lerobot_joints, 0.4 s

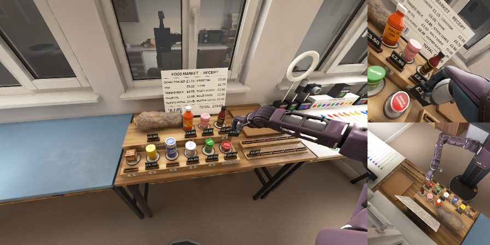R joints 104 70 -117 101 64 -42 45, 544 -331 173, 7 1 -100, 100 0 7, 0, tips 13 32 105, 20 46 105, 5 44 106, -8 34 51, -18 33 46. Torso joints 677. Base. Head -8 40. Camera 135 -14 608, 75 -10 -65, -13 -99 0
{"j1.pos": 104.4, "j2.pos": 69.7, "j3.pos": -117.2, "j4.pos": 100.6, "j5.pos": 64.5, "j6.pos": -41.9, "j7.pos": 44.8, "grip.pos": 0, "thumb_x.pos": 13.1, "thumb_y.pos": 32.0, "thumb_z.pos": 104.6, "index_x.pos": 19.7, "index_y.pos": 45.7, "index_z.pos": 105.1, "middle_x.pos": 4.5, "middle_y.pos": 43.8, "middle_z.pos": 105.8, "ring_x.pos": -8.4, "ring_y.pos": 33.6, "ring_z.pos": 50.9, "little_x.pos": -17.7, "little_y.pos": 33.0, "little_z.pos": 45.9, "t1.pos": 677.3, "forward.pos": 0.0, "left.pos": 0.0, "turn_left.pos": 0.0, "pan.pos": -7.5, "tilt.pos": 40.5}

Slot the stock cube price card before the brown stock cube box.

{"j1.pos": 104.6, "j2.pos": 61.1, "j3.pos": -114.8, "j4.pos": 113.9, "j5.pos": 54.3, "j6.pos": -52.5, "j7.pos": 68.8, "grip.pos": 0, "thumb_x.pos": 13.1, "thumb_y.pos": 47.0, "thumb_z.pos": 98.6, "index_x.pos": 17.8, "index_y.pos": 39.1, "index_z.pos": 102.5, "middle_x.pos": 4.3, "middle_y.pos": 35.5, "middle_z.pos": 101.6, "ring_x.pos": -8.3, "ring_y.pos": 34.5, "ring_z.pos": 47.8, "little_x.pos": -17.8, "little_y.pos": 34.0, "little_z.pos": 43.9, "t1.pos": 675.9, "forward.pos": 0.0, "left.pos": -0.1, "turn_left.pos": 0.0, "pan.pos": -7.5, "tilt.pos": 40.5}
